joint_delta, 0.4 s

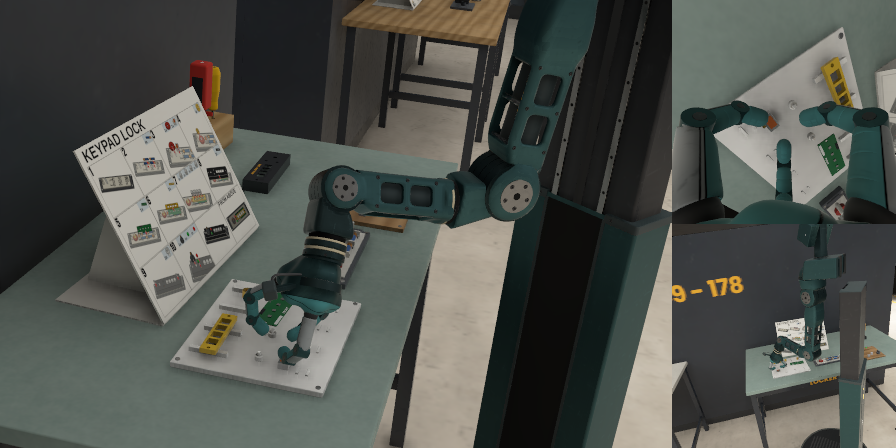R joints 22 1 97 29 -81 83, 443 -121 45, 23 -30 -93, -41 -89 19, 39, tips 0 -28 136, 24 14 136, -24 14 136. Torso joints 817. Base. Camera 1160 766 744, -62 -68 -40, -76 64 9

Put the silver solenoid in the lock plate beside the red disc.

R501499491503510494501t500500500i500500500m500500500 B500500500
